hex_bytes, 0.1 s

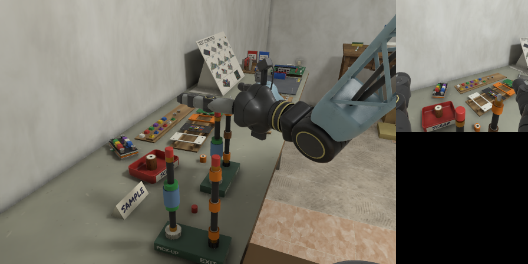R 47 223 674, -60 2 80, 80 4 60, 152, tips 0 -91 177, 30 125 157, 0 90 179, -30 125 157. Camera 499, 0 43 90, 100 0 0

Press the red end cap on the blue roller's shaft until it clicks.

80A7FD7FF7FE7D480800080081B7FC8008008008007E87FB800800800
